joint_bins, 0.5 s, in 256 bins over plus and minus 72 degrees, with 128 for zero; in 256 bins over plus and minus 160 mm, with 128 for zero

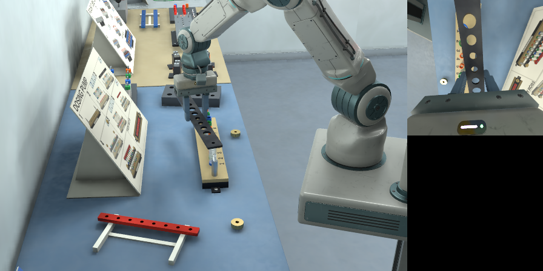R joints -43 33 -57 116 36 50 22, 497 -21 138, 0 0 -100, 84 54 0, 40. Torso joints 501. Base. Camera 64 1327 844, 26 -84 -48, -96 -29 -1

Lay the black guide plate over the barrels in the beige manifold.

130 131 127 128 133 127 138 1 128 128 128 128
